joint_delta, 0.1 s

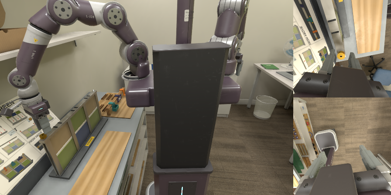R joints 35 19 16 127 0 19 -35, 295 -355 334, 0 0 -100, 0 -100 0, 94. L joints 116 27 41 76 0 36 -148, -122 570 287, 0 0 -100, -54 -84 0, 40. Torso joints 917. Base. Camera -637 115 683, 88 4 -47, 2 -100 -5

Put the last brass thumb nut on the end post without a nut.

R500500500500500501500500 L462421541587498454558500 B500500500
